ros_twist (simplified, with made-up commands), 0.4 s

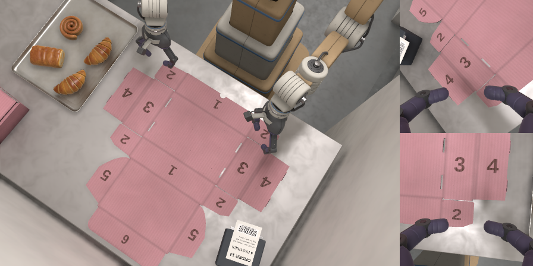R 423 -164 112, 26 8 -96, 0 -100 -9, 45, tips 0 -31 130, 0 30 130. L 486 228 165, 39 -1 -92, -67 -69 -28, 45, tips 0 31 130, 0 -31 131. Base. Camera 780 220 1360, -18 -12 -98, -53 85 -1

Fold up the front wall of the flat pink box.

right_twist: {linear: {x: 0.000, y: 0.000, z: 0.000}, angular: {x: 0.00, y: 0.00, z: 0.00}}
right_gripper: {position: 0.045}
right_thumb: {thumb_x: 0.000, thumb_y: 0.000, thumb_z: 0.000}
right_index: {index_x: 0.000, index_y: 0.000, index_z: 0.000}
left_twist: {linear: {x: -0.095, y: 0.076, z: -0.111}, angular: {x: -0.72, y: 0.40, z: 1.47}}
left_gripper: {position: 0.045}
left_thumb: {thumb_x: 0.000, thumb_y: 0.000, thumb_z: 0.000}
left_index: {index_x: 0.000, index_y: 0.000, index_z: 0.000}
cmd_vel: {linear: {x: 0.000, y: 0.000}, angular: {z: 0.000}}
